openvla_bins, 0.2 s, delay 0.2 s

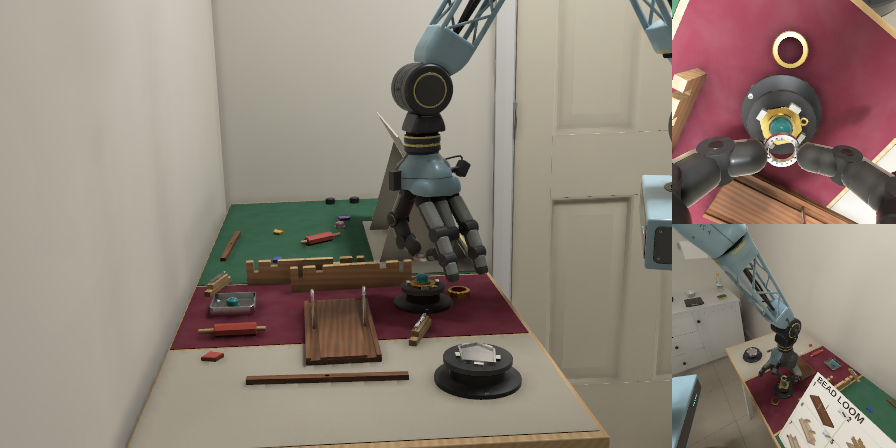R 147 53 1317, 4 97 24, 54 18 -82, 22, tips 0 -25 158, 30 105 170, 0 20 160, -30 105 171. Base. Camera 468, -4 -97 -25

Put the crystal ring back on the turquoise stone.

128 131 129 128 128 128 12 128 128 128 128 128 128 128 128 128 128 128 128 128 128 128
